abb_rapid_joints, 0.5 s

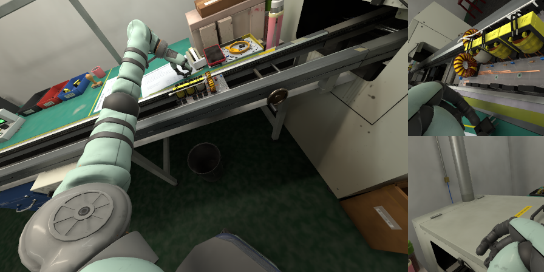R joints 138 75 -72 93 -114 64 -98, 681 -111 1124, 34 76 -55, 93 -36 8, 17, tips 14 19 90, 14 60 91, 5 37 63. L joints 78 71 -9 43 136 -123 -47, 655 502 801, 21 4 -98, -26 97 -2, 6, tips 15 -25 91, 15 -49 92, 5 -37 54. Torso joints 44. Camera 290 55 1101, 35 51 -79, 55 -79 -27
T_ROB_R: MoveAbsJ [138.4,75.1,-72.3,93.4,-114.3,64.3,-97.6], vmax, fine, tool0;
T_ROB_R: g_MoveTo 16.5;
T_ROB_R: Set_thumb [13.8,19.2,90.4];
T_ROB_R: Set_index [14.1,59.9,91.0];
T_ROB_R: Set_middle [5.4,36.7,62.6];
T_ROB_L: MoveAbsJ [77.8,71.4,-9.0,43.1,135.9,-123.2,-47.3], vmax, fine, tool0;
T_ROB_L: g_MoveTo 5.5;
T_ROB_L: Set_thumb [14.9,-25.3,90.9];
T_ROB_L: Set_index [15.4,-49.3,91.8];
T_ROB_L: Set_middle [5.1,-37.5,54.5];
Set_torso [44.2];

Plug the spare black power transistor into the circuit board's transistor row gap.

T_ROB_R: g_MoveTo 16.7;
T_ROB_R: Set_thumb [13.7,19.6,90.3];
T_ROB_R: Set_index [14.0,60.1,91.1];
T_ROB_R: Set_middle [5.7,36.7,62.3];
T_ROB_L: MoveAbsJ [76.8,71.3,-8.6,43.6,135.6,-122.4,-47.8], vmax, fine, tool0;
T_ROB_L: g_MoveTo 0.0;
T_ROB_L: Set_thumb [15.4,-29.6,89.2];
T_ROB_L: Set_index [16.0,-45.7,90.3];
T_ROB_L: Set_middle [5.1,-36.9,55.1];
